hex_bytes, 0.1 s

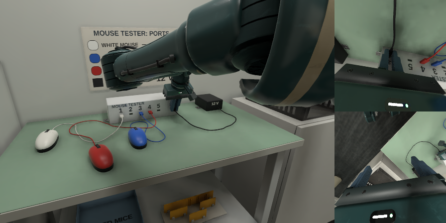R 375 -35 562, 0 100 0, -98 0 17, 110. L 29 283 778, -14 91 40, -94 1 -35, 10. Base. Camera 327, 0 36 93, 100 0 0

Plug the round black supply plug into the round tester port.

800800800800800800000806803800800800800C5F800800800
